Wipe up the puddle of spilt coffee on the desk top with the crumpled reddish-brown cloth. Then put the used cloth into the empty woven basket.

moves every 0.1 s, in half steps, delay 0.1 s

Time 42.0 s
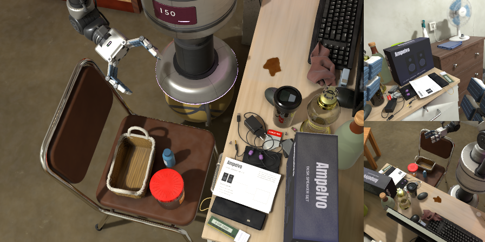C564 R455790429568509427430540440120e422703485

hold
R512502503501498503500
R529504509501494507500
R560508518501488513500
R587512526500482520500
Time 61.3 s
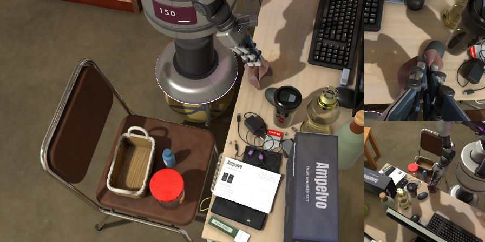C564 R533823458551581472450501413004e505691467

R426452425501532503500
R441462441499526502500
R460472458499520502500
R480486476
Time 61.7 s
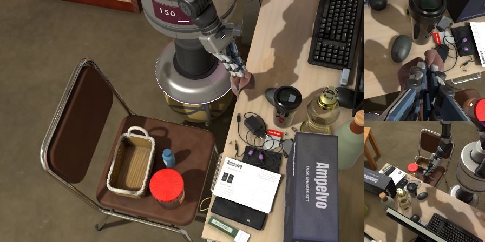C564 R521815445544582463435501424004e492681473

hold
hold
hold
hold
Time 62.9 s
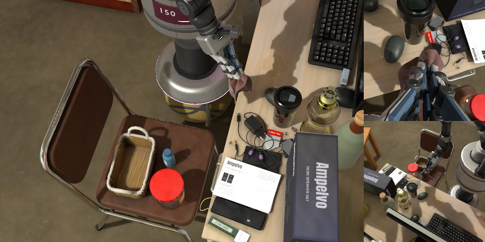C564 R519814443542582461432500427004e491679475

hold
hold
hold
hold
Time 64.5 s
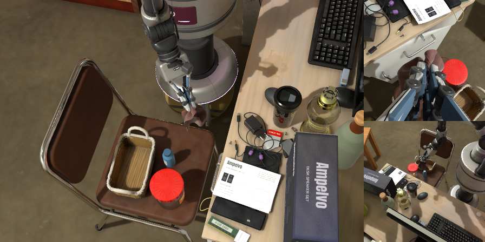C564 R481828425524583450409501458004e469691465

R397570471501534503500
R399574476501536503500
R404578479502534501500
R405580481502534501500
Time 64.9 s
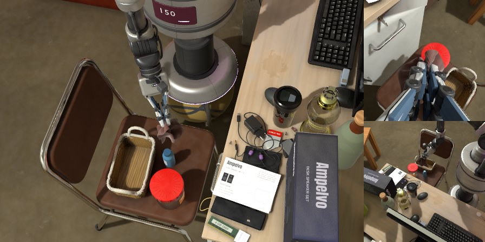C564 R464840420514584447403501476004e457704460

R404582483502534501500
R406582484502534501500
R407580482502534501500
R409578483502532501500
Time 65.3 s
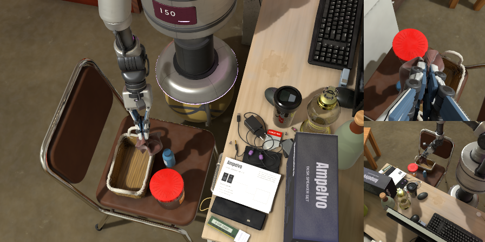C564 R443857416502584446400502500004e447719458

R415572484502530501500
R433558487500524500500
R454540490499518502500
R476520496499510502500
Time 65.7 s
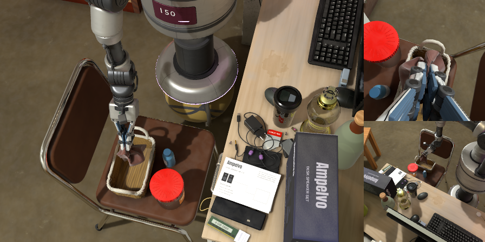C564 R429870413493585448402502517004e440733458

hold
hold
hold
hold
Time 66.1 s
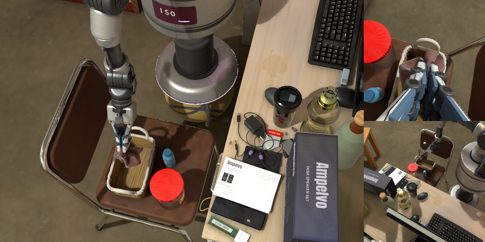C564 R426872413490585448402501520004e439736458

hold
hold
hold
hold
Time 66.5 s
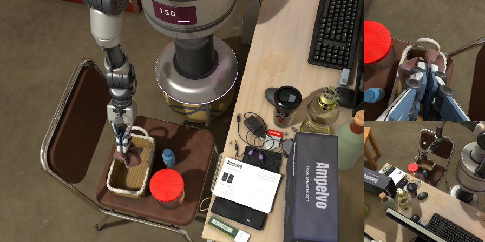C564 R427872413490585448402501520004e439736458

hold
hold
hold
hold
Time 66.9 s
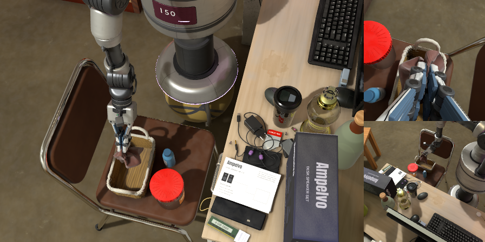C564 R427871413490585448402501520004e439736458

hold
hold
hold
R500516500
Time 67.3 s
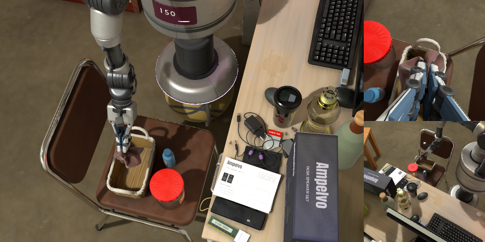C564 R427871413490585448402501520004e439736458

R499534497
R498562499
R498580499
R497596501
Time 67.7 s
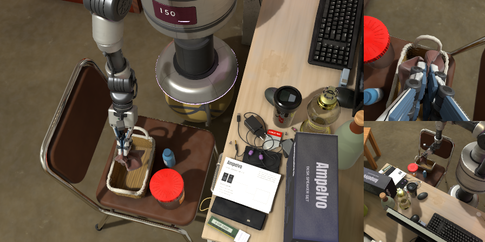C564 R426877412490585448402501520004e439742458

R496598498
R496598498
R496592498
R496580498
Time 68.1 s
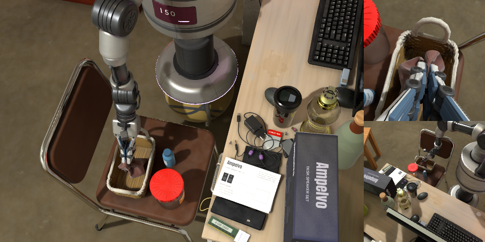C564 R426896412491585448402501520004e439760459

R498562499
R499550497
R500546496
R500542496
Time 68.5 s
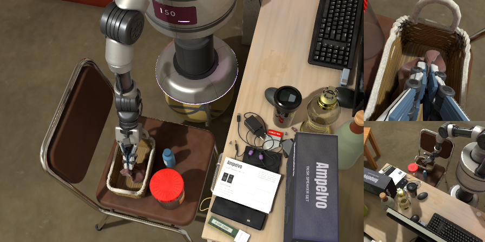C564 R425910412490585448402501520004e441775463

R499536497
R498520499
R498508499
hold
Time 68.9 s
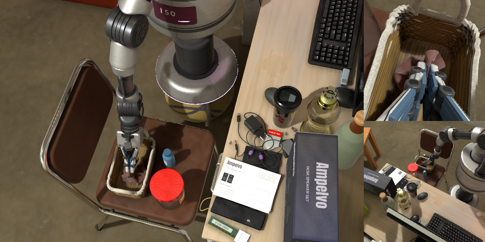C564 R425916411490585448402501520004e443783465

hold
hold
R500500500500500500540
R501500498500500500540
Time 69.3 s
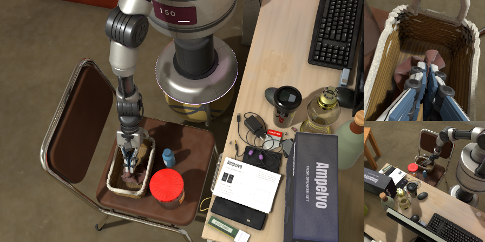C564 R425916411490585448402501520004e443783466

R500500500500500500540
R500500500500500500539
hold
hold
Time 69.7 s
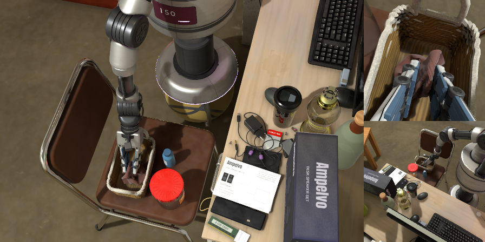C564 R425916411490585448402501520024e443783466

hold
hold
R501496503
R501482507
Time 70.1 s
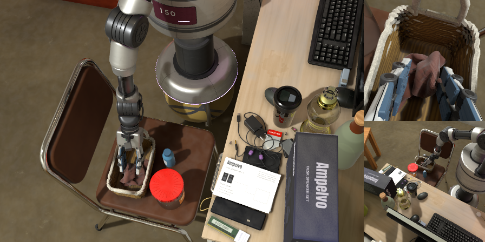C564 R425916411490585448402501520048e443783466

R503464512
R504444520
R506432525500500500505
R506422527
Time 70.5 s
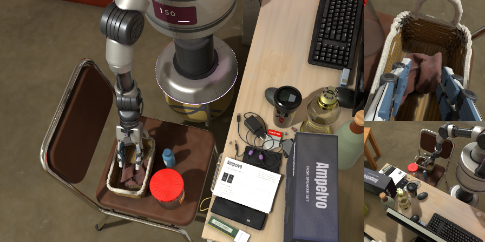C564 R426908414490585447402501520048e441776463

R505418524503500499529
R504408520
R504400515500500500540
R502398514500500500535
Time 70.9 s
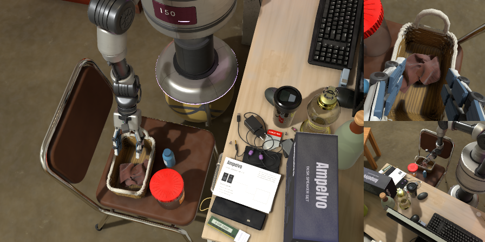C564 R426894418490585448402501520064e438758460

R503410512500500500536
R501432507
R502456505
R499478502
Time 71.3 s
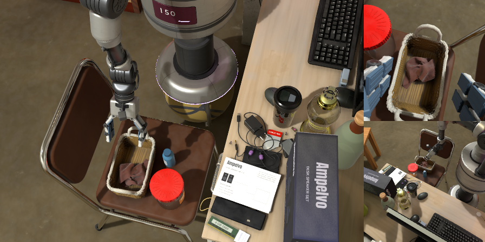C564 R427877420490585448402501521098e437741459

hold
hold
hold
hold
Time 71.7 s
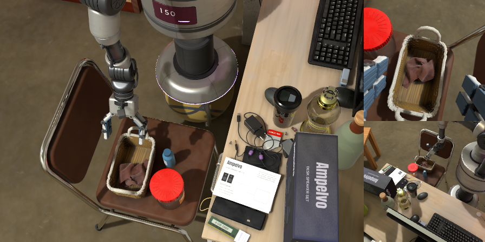C564 R427874421490585448402501521108e437738459

hold
hold
hold
hold
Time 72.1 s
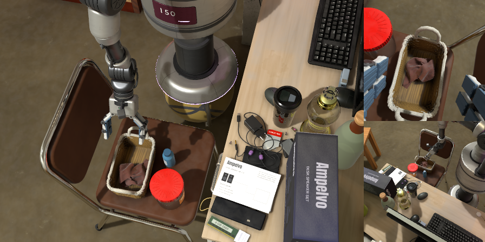C564 R427874421490585448402501521108e437738459

hold
hold
hold
hold
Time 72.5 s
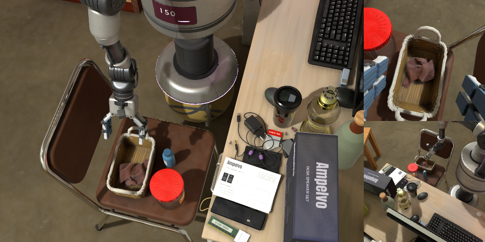C564 R427874421490585448402501521108e437738459

hold
hold
hold
hold
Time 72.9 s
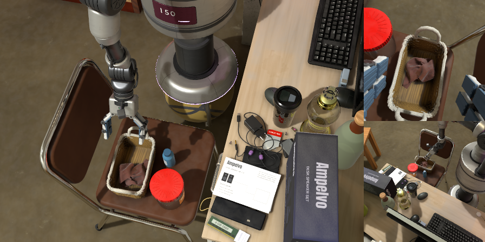C564 R427874421490585448402501521108e437738459

done
